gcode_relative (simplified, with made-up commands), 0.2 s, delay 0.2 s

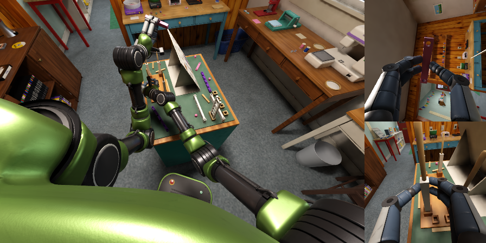R 612 390 164, 82 48 -31, 51 -86 1, 11, tips 0 -15 145, 12 14 146, -12 14 147. L 664 316 466, 94 -7 33, 34 18 -92, 12, tips 0 16 145, 12 -13 146, -12 -13 146. Base. Camera 97 22 735, 47 14 -87, 30 -96 0

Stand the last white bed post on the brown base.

T1 G91 G1 X0.2 Y-0.3 Z-0.2 A0.0 B0.0 C0.0 S0.0
T2 G91 G1 X0.0 Y0.0 Z0.0 A0.0 B0.0 C0.0 S0.0
